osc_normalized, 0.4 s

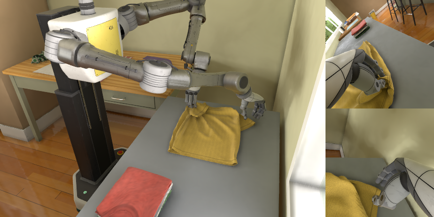R 778 138 45, -1 1 -100, 70 71 0, 32, tips 15 26 134, 25 75 135, 6 75 135, -11 76 131. L 486 148 38, 0 0 -100, 0 100 0, 0, tips 18 -44 132, 24 -61 134, 6 -61 134, -11 -58 132. Base. Camera 861 -892 700, -39 75 -53, 90 43 -5

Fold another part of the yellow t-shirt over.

[0.021, 0.019, -0.158, -0.011, 0.000, 0.003, 0.38, 0.000, 0.000, 0.000, 0.000, 0.000, 0.000, 0.000, 0.000, 0.000, 0.000, -0.009, 0.000, 0.000, 0.000, 0.000, 0.000, 0.000, 0.000, 1.00, 0.000, 0.000, 0.000, 0.000, 0.000, 0.000, 0.000, 0.000, 0.000, 0.000, 0.000, 0.000, 0.000, 0.000, 0.000]
